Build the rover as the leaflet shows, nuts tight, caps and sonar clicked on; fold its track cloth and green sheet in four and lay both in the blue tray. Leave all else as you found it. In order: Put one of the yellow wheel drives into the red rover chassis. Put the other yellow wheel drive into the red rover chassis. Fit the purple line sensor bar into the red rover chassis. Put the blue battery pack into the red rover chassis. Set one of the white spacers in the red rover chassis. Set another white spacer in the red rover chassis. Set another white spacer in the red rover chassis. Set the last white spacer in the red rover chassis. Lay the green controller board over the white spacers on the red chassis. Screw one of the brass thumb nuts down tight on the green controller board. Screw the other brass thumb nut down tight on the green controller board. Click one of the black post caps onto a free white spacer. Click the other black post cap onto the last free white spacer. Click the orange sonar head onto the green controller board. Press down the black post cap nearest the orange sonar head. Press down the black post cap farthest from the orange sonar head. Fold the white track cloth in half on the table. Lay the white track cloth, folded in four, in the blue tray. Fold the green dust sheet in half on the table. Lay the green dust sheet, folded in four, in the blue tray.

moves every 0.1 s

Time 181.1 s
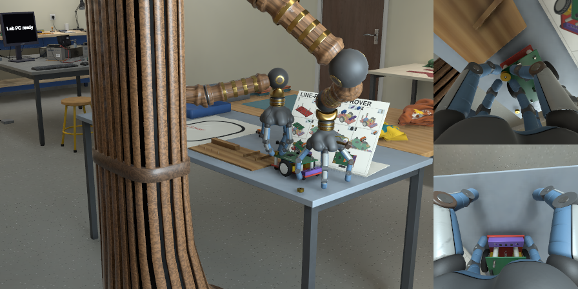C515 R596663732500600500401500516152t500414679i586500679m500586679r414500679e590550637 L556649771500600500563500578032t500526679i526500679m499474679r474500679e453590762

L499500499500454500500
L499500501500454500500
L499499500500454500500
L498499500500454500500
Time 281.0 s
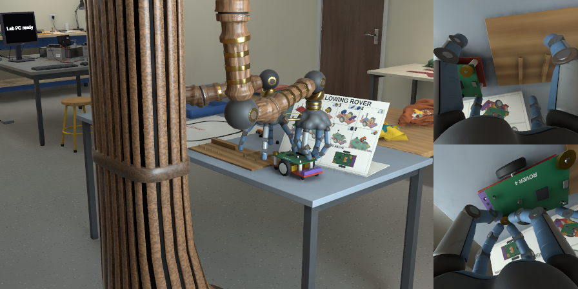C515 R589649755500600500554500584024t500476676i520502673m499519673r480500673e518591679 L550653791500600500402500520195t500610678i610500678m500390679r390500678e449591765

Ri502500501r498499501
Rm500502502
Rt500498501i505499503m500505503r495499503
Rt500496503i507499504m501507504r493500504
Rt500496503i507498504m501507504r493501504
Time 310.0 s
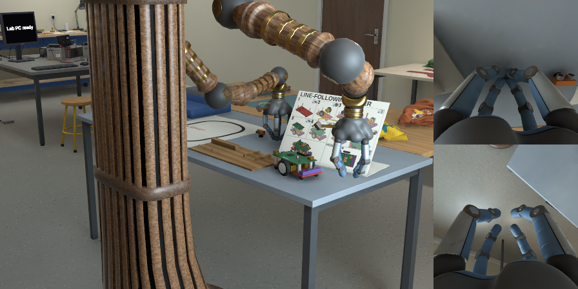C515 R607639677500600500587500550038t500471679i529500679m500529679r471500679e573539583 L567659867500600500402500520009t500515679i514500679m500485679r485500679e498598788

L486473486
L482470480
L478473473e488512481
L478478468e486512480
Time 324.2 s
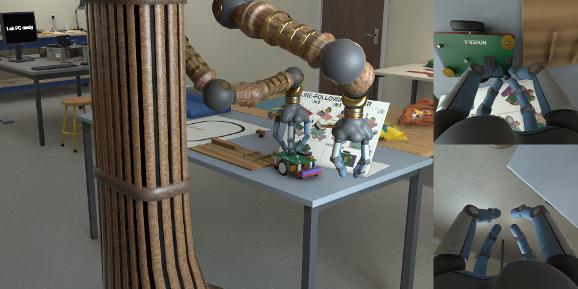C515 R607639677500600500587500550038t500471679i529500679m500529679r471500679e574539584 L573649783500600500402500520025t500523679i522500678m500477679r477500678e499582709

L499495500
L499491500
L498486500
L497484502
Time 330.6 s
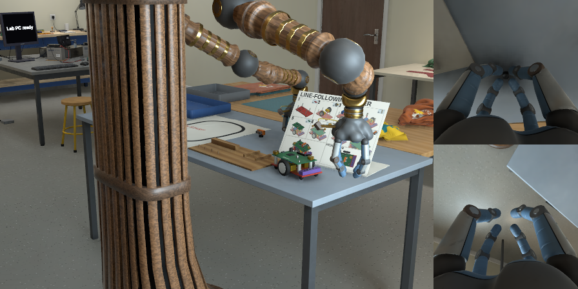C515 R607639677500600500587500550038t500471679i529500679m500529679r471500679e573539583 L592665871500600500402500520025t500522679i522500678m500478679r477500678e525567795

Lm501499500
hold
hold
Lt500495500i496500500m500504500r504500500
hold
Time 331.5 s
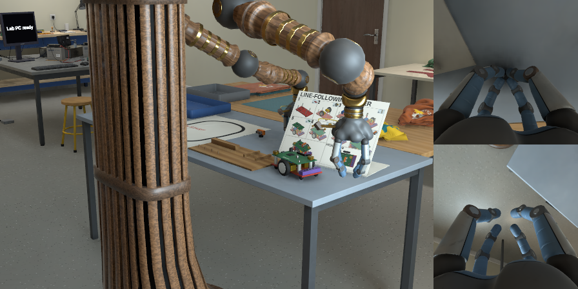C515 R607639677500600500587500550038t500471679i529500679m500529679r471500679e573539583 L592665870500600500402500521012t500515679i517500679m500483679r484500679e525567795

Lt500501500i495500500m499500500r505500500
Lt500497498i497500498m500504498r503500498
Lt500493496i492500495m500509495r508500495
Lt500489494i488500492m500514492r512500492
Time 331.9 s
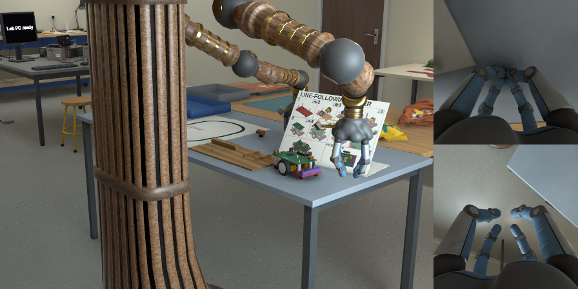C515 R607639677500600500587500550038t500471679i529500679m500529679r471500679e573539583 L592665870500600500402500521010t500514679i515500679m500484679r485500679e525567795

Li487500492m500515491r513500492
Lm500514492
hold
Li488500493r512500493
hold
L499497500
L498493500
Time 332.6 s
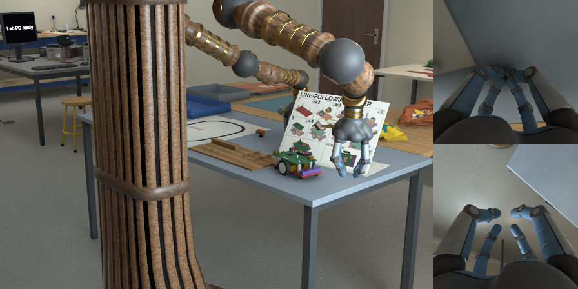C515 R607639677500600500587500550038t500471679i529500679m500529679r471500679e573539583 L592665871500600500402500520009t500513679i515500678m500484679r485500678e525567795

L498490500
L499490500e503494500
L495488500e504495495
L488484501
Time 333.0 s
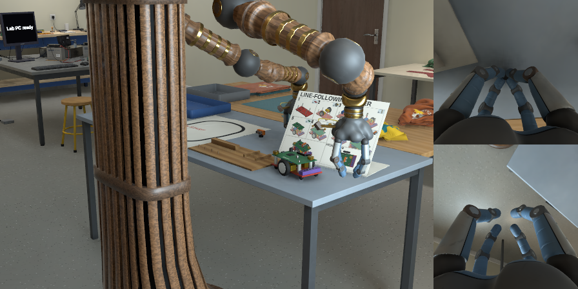C515 R607639677500600500587500550038t500471679i529500679m500529679r471500679e573538583 L591660871500600500402500520009t500513679i515500678m500484679r485500678e526566792

L479478500
L470473498
L463472495
L458474492e498510472
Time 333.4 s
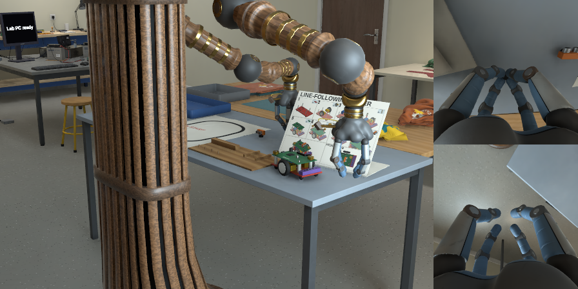C515 R607639677500600500587500550038t500471679i529500679m500529679r471500679e573539583 L579649870501600500402501520009t500513679i515500678m500484679r485500678e527570779

L458480485e496511470
L462485478e494513469
L466488470e491515466
L469490463e489515462
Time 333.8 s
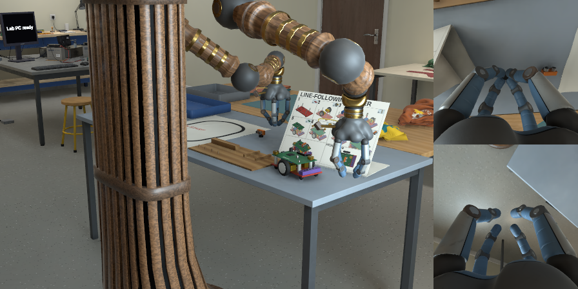C515 R607639677500600500587500550038t500471679i529500679m500529679r471500679e573539583 L562641861501600501402501521009t500513679i515500678m500484679r486500678e523577763

L472492458e486514460
L476493456e484513460
L479495456e484511462
L483498457e486506462
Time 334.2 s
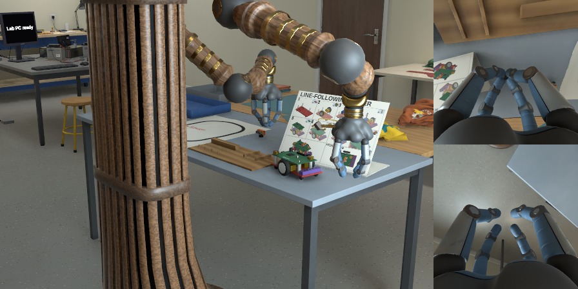C515 R607639677500600500587500550038t500471679i529500679m500529679r471500679e573539583 L552638842501600501402501521009t500513679i515500678m500484679r485500678e515583744

L488499456e494493459
L493499454e494490457
L497499451e487495459
L501499450e483497461
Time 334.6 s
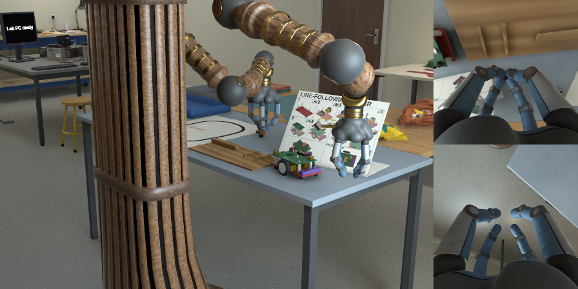C515 R607639677500600500587500550038t500471679i529500679m500529679r471500679e574539583 L548638822501600501402501520009t500513679i515500678m500484679r485500678e510582725

L505499449e482495462
L507500449e482494464
L509500450e483492466
L511500453e485491469
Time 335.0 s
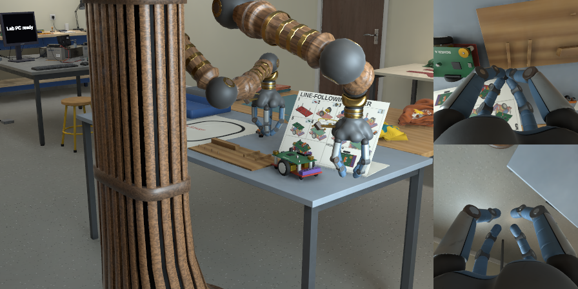C515 R607639677500600500587500550038t500471679i529500679m500529679r471500679e574539584 L551638799500600501402500520009t500513679i515500678m500484679r485500678e501580708

L513500454e486490473
L514500455e487490475
L516500456e488490477
L518501455e489489479
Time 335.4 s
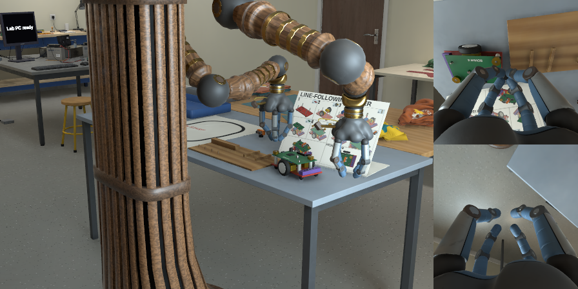C515 R607639677500600500587500550038t500471679i529500679m500529679r471500679e574539584 L558638779500600500402500520009t500513679i515500678m500484679r485500678e494576697

L519501455e490489481
L520501457e493489484
L522501458e495489487
L523502460e498489490
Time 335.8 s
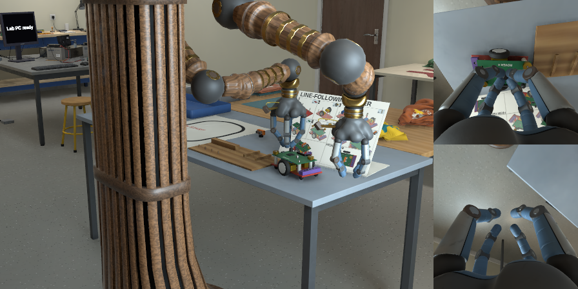C515 R607639677500600500587500550038t500471679i529500679m500529679r471500679e574539584 L567639759499600500402499520009t500513679i515500678m500484679r485500678e490571690

L521503465e500491492
L517503474e501493495
L510501484
L503500494
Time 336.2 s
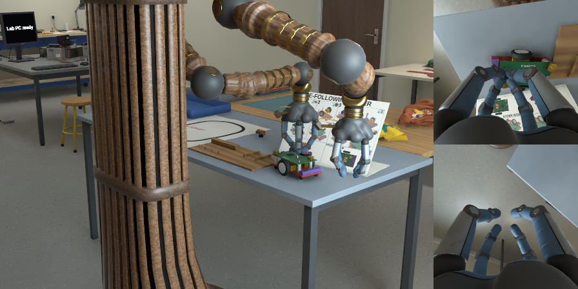C515 R607639677500600500587500550038t500471679i529500679m500529679r471500679e574539584 L575640747499600500402499520009t500513679i515500678m500484679r486500678e490568687

hold
L499499500
hold
L499499500
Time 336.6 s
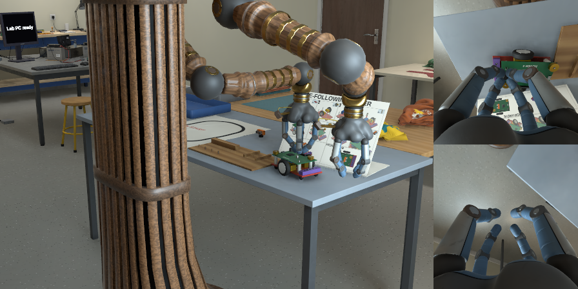C515 R607639677500600500587500550038t500471679i529500679m500529679r471500679e574539584 L576640747500600500402500521009t500513679i515500678m500484679r486500678e490568687

hold
hold
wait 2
L498503501
L498507501
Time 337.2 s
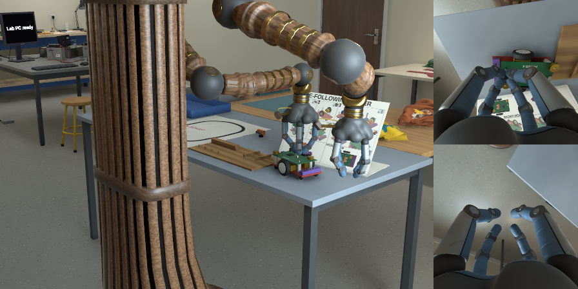C515 R607639677500600500587500550038t500471679i529500679m500529679r471500679e574539584 L575642747500600500402500520009t500513679i515500678m500484679r486500678e490568687

L499508501
L499508501
L499509501
L499508501
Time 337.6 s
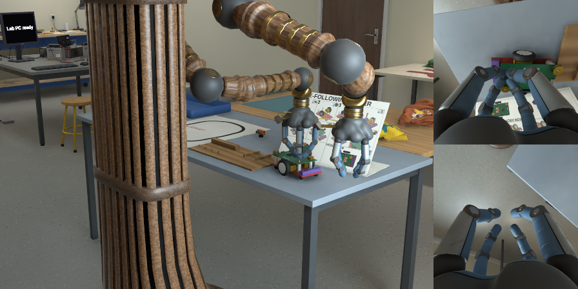C515 R607639677500600500587500550038t500471679i529500679m500529679r471500679e574539584 L576646747500600500402500521009t500513679i515500678m500484679r486500678e490570688

L498505501
L498502501
hold
hold
L499500500
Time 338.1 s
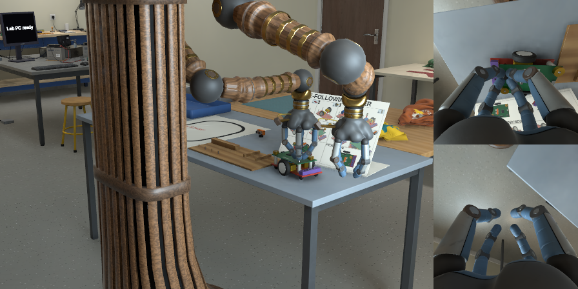C515 R607639677500600500587500550038t500471679i529500679m500529679r471500679e574539584 L575647747500600500402500521009t500513679i515500678m500484679r486500678e489571689

hold
L499500500
L499500500
L499501500
L498502500
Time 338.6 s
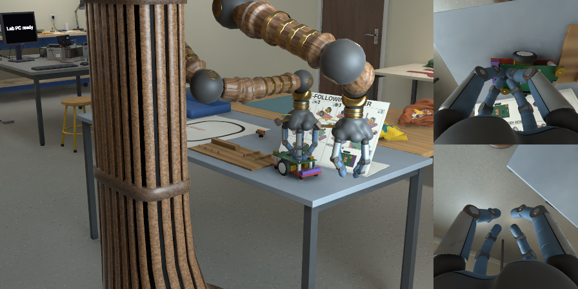C515 R607639677500600500587500550038t500471679i529500679m500529679r471500679e574539584 L576648747500600500402500521009t500513679i515500678m500484679r486500678e489571689

L498502500
L499501500
hold
hold
L499500500
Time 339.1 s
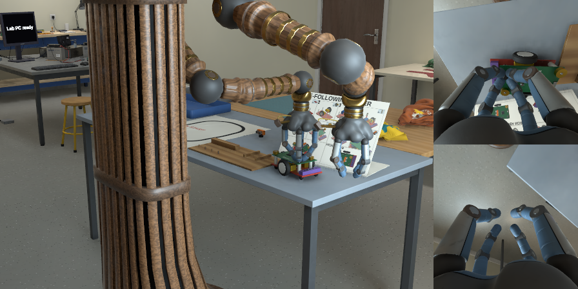C515 R607639677500600500587500550038t500471679i529500679m500529679r471500679e574539584 L576648747500600500402500520009t500513679i515500678m500484679r486500678e489572689

L499501500i488501493m501514492r512499493
L498501500
L498501500
hold
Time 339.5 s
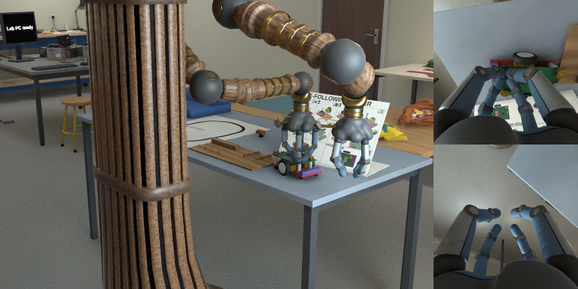C515 R607639677500600500587500550038t500471679i529500679m500529679r471500679e574539584 L575649747500600500402500520009t500513679i515500678m501484679r486500678e489572689

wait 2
L499500500
L499501500
hold
L499501500
Li488499493r511500494
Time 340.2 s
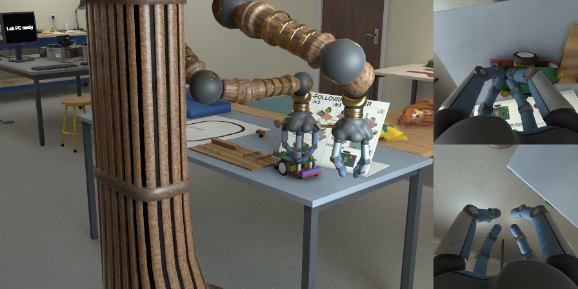C515 R607639677500600500587500550038t500471679i529500679m500529679r471500679e574539584 L576649747500600500402500520009t500513679i515500678m501485678r486500678e489572690

hold
hold
L499502500
hold
L499503500
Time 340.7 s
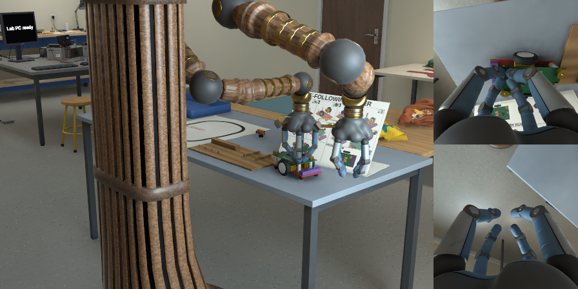C515 R607639677500600500587500550038t500471679i529500679m500529679r471500679e574539584 L576649747500600500402500520009t500513679i515500678m501485678r486500678e489572690

hold
L498504500
hold
L499504500
L499504500
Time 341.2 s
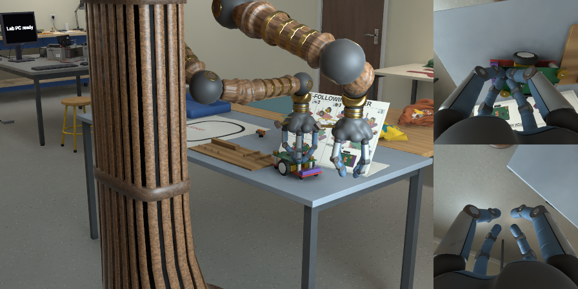C515 R607639677500600500587500550038t500471679i529500679m500529679r471500679e574539584 L576650747500600500402500520009t500513678i515500678m501485678r486500678e489572690

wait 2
L499503500m499513493r511501494
L499502500
L499500500
L499499500
L499498500
L499497500
L499496500
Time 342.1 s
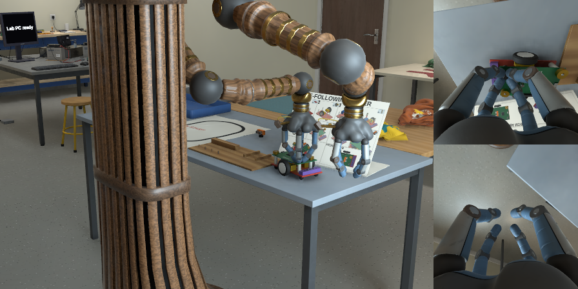C515 R607639677500600500587500550038t500471679i529500679m500529679r471500679e574539584 L576649747500600500402500521009t500514679i515500678m500484679r485501678e489572690

L498495500e503495498
L498495500
L499495499
hold
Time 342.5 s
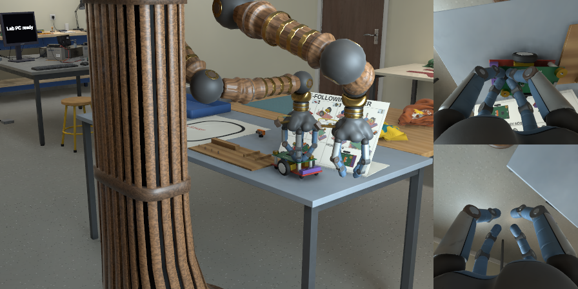C515 R607639677500600500587500550038t500471679i529500679m500529679r471500679e574539584 L576648747500600500402500521009t500514679i515500678m500484679r485501678e489571689

hold
hold
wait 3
Li489500494m500514493r512500493
hold
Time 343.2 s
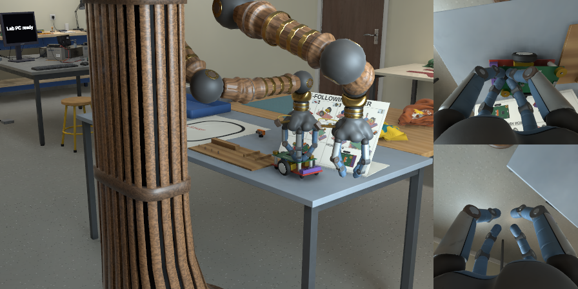C515 R607639677500600500587500550038t500471679i529500679m500529679r471500679e574539584 L576648747500600500402500521009t500514679i515500678m500484679r485501678e489571689

hold
hold
L498499500
L498500500
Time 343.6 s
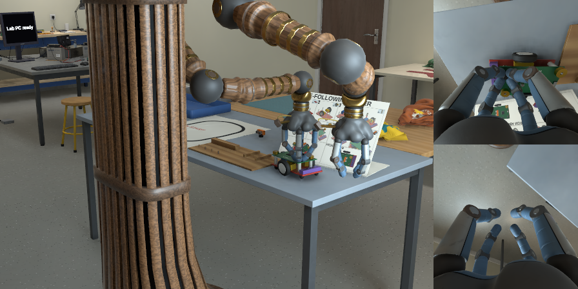C515 R607639677500600500587500550038t500471679i529500679m500529679r471500679e574539584 L576649747500600500402500521009t500514679i515500678m500485679r485500678e489571689

L499500500
L499500501
L499500501
L498501501
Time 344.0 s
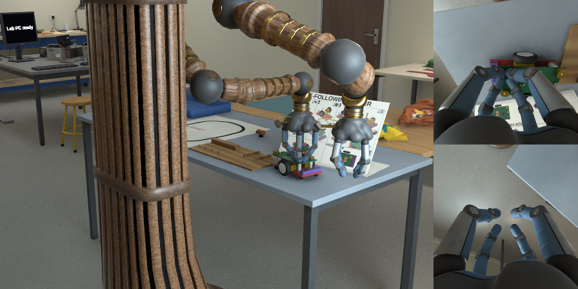C515 R607639677500600500587500550038t500471679i529500679m500529679r471500679e574539584 L576649747500600500402500521009t500514679i515500678m501484679r486500678e489571689

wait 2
Lt500492496i490500495m500512494r509500495
Lt500497498i496500498m500504497r503500498
Lt500501500i501500500m500499500r499500500
Lt500501500m500499500r499500500
Lt500502500i501500500m500499500r498500500
Lt500502500i502500500m500498500r498500500
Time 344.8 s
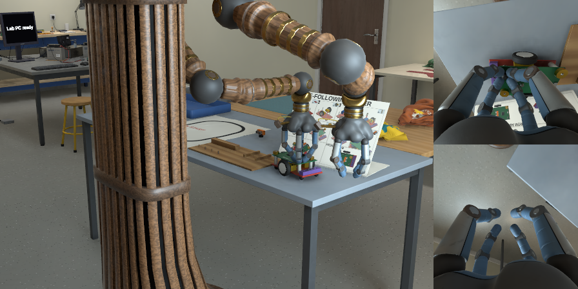C515 R607639677500600500587500550038t500471679i529500679m500529679r471500679e574539584 L576649747500600500402500521014t500516679i518500679m501482679r484500678e489572689

Lt500506500i505500499m499495499r495500500
Lt500506500i507500499m499494499r495500500
Lt500505500i505500500m499496500r495500501
Li502500501
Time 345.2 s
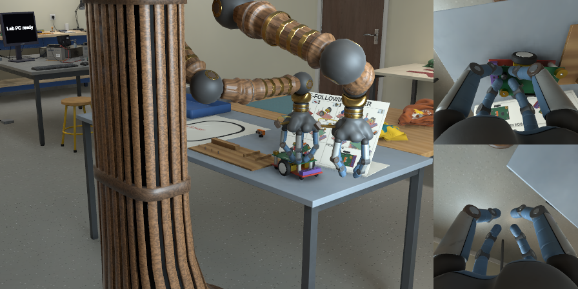C515 R607639677500600500587500550038t500471679i529500679m500529679r471500679e574539584 L576649747500600500402500520026t500522679i524500679m500476679r478500679e489572689

Li499500501
Lm500501500
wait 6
L499496500t500503500i503500500m500497500r497500500
L499491500t500508500i508500500m500492500r491500500
L499485500t500513500i513500500m500487500r486500500
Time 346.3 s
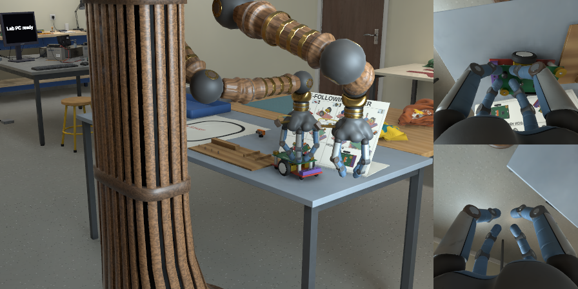C515 R607639677500600500587500550038t500471679i529500679m500529679r471500679e574539584 L576648747500600500402500520031t500526679i525500679m500475679r475500679e489571689

L498482502t500515500i516500500m500484500r484500500
L493485509500501500500
L488489518500502500500e503500502
L483490530500504500500e504503506
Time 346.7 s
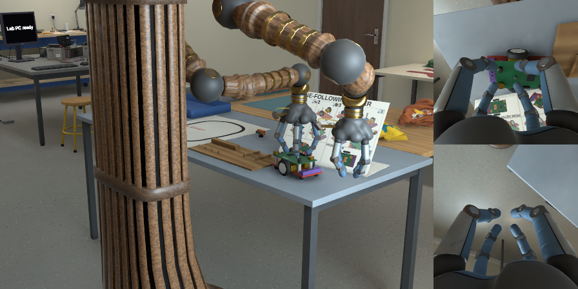C515 R607639677500600500587500550038t500471679i529500679m500529679r471500679e574539584 L573641751500600500402500522061t500540679i540500679m500460679r460500679e490570689

L478489538500505500500e505507510
L476492542500505500500e506510514
L477496542500505501500e508512516
L478498543500506501500e509513519
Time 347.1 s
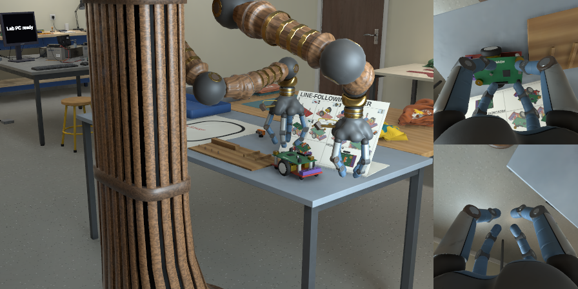C515 R607639677500600500587500550038t500471679i529500679m500529679r471500679e574539584 L564638769500600500405500530062t500541679i541500679m500459679r459500679e492575694

L478498544500506500500e509513521
L478498545500505500500e510512523
L479499545500505500500e516503520
L480499545501505500500e521496518
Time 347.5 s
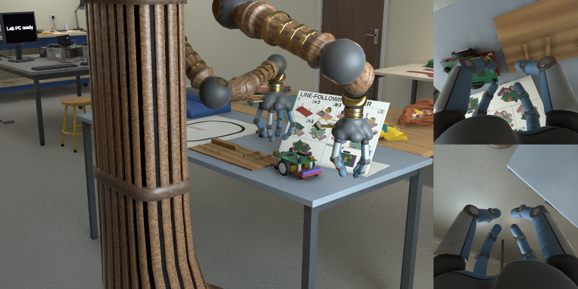C515 R607639677500600500587500550038t500471679i529500679m500529679r471500679e574539584 L555638789500600499408500538062t500541679i541500679m500459679r459500679e498579704

L481499544501506500500e519500522
L482499545501506500500e515508529
L483499545500505500500e513511533
L485500546500506500500e515507534
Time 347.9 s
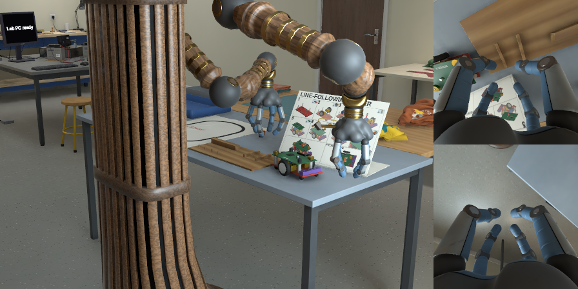C515 R607639677500600500587500550038t500471679i529500679m500529679r471500679e574539583 L548637809500600500411500547062t500541679i541500679m500459679r459500679e505581716

L487500547501507500500e523494531
L488501547501506500500e523493533
L490501547501506500500e517500538
L492501549501507500500e513504542
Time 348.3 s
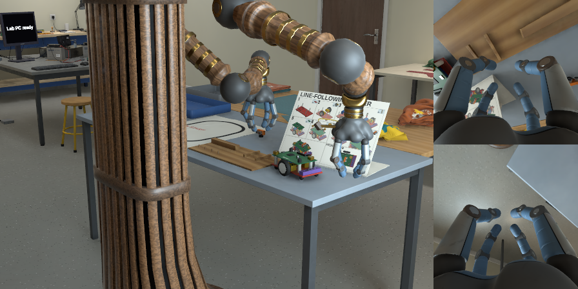C515 R607639677500600500587500550038t500471679i529500679m500529679r471500679e573539583 L543638830499600499417500556062t500541679i541500679m500459679r459500679e514580732

L493501549501507499500e511504543
L494501549501506499500e509502543
L496501548501506499500e508499543
L499502547501507499500e507497543
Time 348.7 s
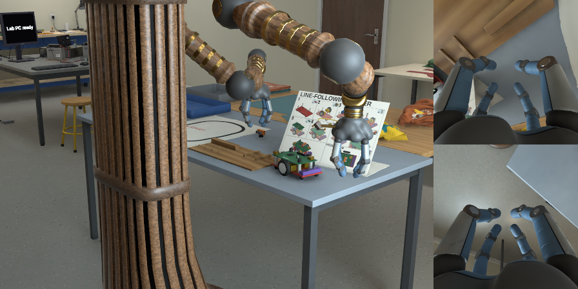C515 R607639677500600500587500550038t500471679i529500679m500529679r471500679e573539583 L541639852499600499423500564062t500541679i541500679m500459679r459500679e519581752

L501503546501507499500e506496542
L503504547501507499500e506494543
L505505548501507499500e504492545
L508507548501507499500e502490545
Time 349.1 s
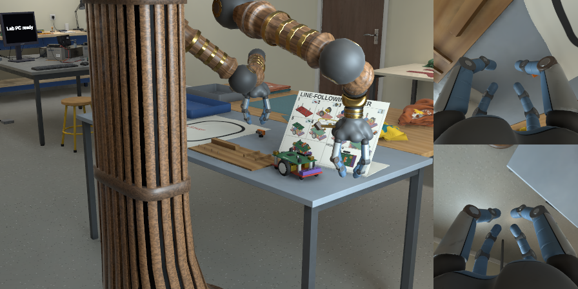C515 R607639677500600500587500550038t500471679i529500679m500529679r471500679e573539583 L543641874499600499431500572062t500541679i541500679m500459679r459500679e522578773

L511508547502507499500e501489545
L513510545502507499500e499488544
L514512540501506498500e493492543
L513513530501505498500
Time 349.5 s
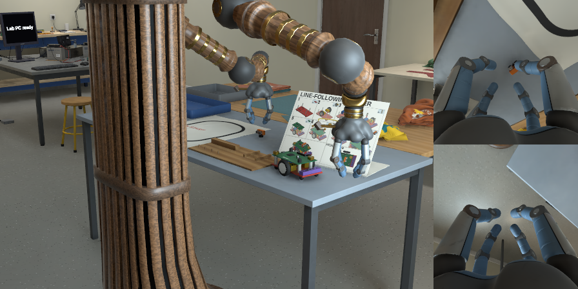C515 R607639677500600500587500550038t500471679i529500679m500529679r471500679e573538583 L548646894499600499439500579062t500541679i541500679m500459679r459500679e521573794

L509513520502504499500
L505507509
hold
L501499499
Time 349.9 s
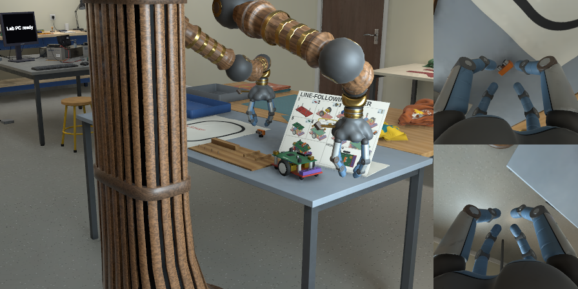C515 R607639677500600500587500550038t500471679i529500679m500529679r471500679e573538583 L551650899499600500442500581062t500541679i541500679m500459679r459500679e519572800

hold
L500500500500500499500
hold
hold
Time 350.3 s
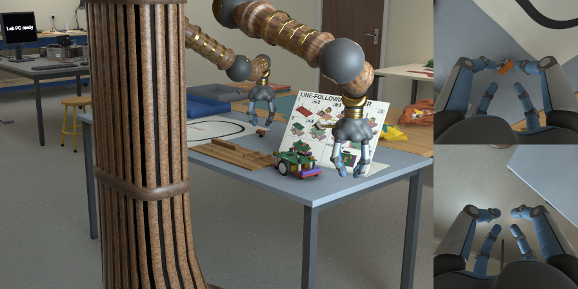C515 R607639677500600500587500550038t500471679i529500679m500529679r471500679e573538583 L551650899500600500442500581062t500541679i541500679m500459679r459500679e519572800

hold
hold
L498502499t500498500i497500500m500502500r502500500
L498506500500501500500t500498499i497500499m500503499r503500499
L498509500t500493498i490500497m500510497r510500497
